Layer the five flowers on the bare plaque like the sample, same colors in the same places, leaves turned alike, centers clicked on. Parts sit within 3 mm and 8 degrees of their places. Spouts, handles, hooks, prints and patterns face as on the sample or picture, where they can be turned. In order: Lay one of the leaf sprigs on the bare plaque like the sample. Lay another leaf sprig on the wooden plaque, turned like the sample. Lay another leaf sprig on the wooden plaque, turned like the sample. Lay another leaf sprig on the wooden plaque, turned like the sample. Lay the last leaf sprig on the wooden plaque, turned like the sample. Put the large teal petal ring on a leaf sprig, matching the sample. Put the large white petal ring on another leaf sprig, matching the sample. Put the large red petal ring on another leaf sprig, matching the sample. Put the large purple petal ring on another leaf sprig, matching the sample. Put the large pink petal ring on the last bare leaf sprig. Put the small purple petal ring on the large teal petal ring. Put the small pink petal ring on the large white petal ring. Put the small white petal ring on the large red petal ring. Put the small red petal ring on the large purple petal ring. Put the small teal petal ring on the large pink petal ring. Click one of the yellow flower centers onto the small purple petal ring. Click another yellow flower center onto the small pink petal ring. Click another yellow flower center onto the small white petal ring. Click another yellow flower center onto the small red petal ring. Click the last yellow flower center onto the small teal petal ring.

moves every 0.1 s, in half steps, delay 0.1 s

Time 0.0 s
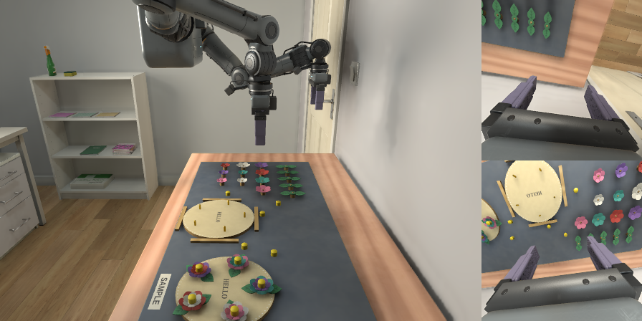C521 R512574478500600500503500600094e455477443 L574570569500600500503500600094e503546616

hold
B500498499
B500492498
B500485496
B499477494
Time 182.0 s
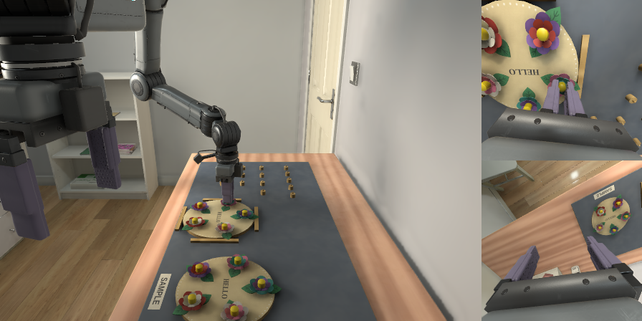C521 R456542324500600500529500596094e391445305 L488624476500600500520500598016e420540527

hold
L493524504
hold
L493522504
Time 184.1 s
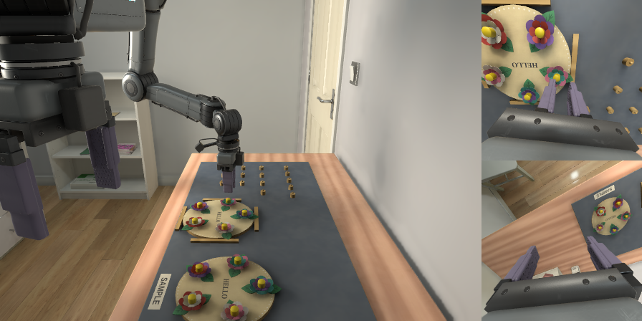C521 R456542324500600500529500596094e391445305 L489616479500600500520500598025e415540524

L499500499e485498489
Le486498488
hold
L504494510500500500525e491498490
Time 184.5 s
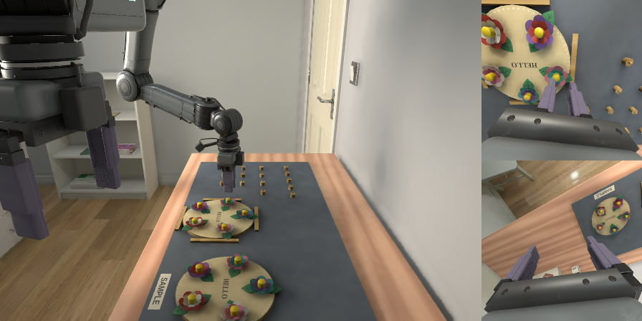C521 R456542324500600500529500596094e391445305 L489616479500600500520500598025e411539521

L518474543e480496478
L526458571
L534452588
L533454587
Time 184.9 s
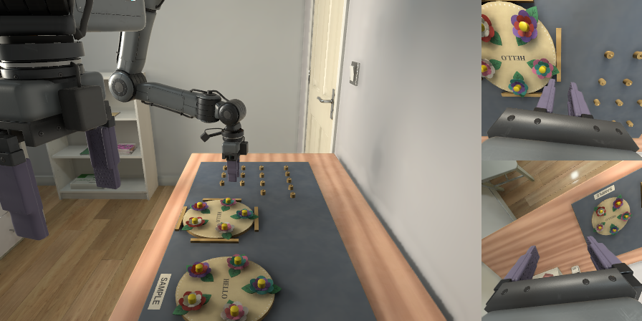C521 R456542324500600500529500596094e391445305 L492610488500600500520500598027e408538516

L526458573
L520464555
L514476536
L509486522
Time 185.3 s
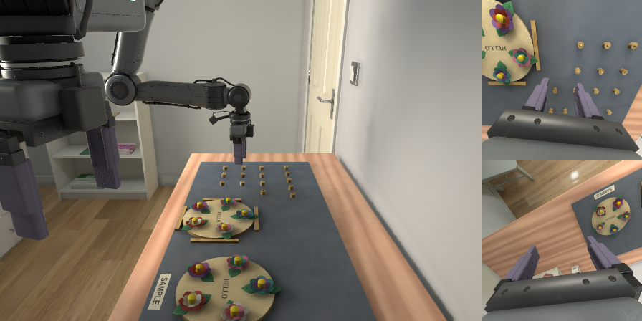C521 R456542324500600500529500596094e391445305 L498601505500600499520501598050e408539504

hold
hold
hold
hold
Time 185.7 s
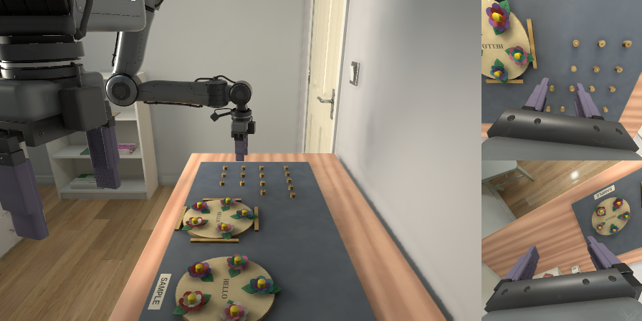C521 R456542324500600500529500596094e391445305 L499599507500600500520500598050e409539503

hold
L500500500
hold
hold
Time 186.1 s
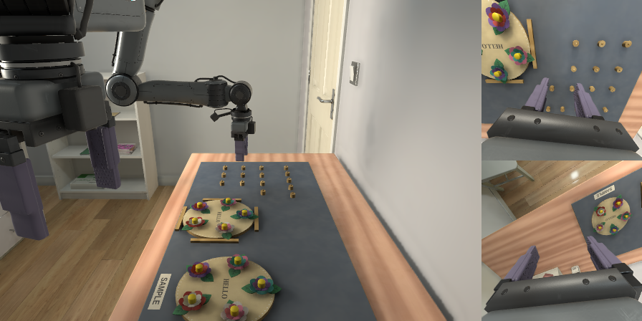C521 R456542324500600500529500596094e391445305 L499599507500600500520500598050e409539503

hold
hold
hold
hold
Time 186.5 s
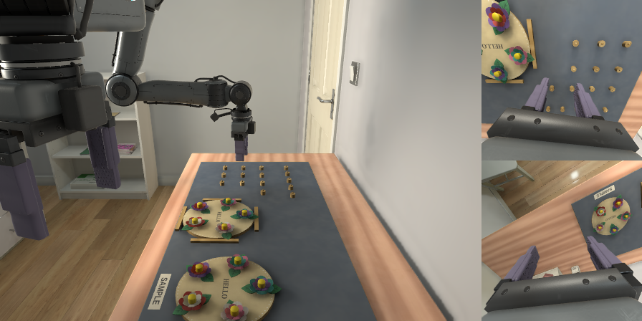C521 R456542324500600500529500596094e391445305 L499599507500600500520500598050e409539503

done
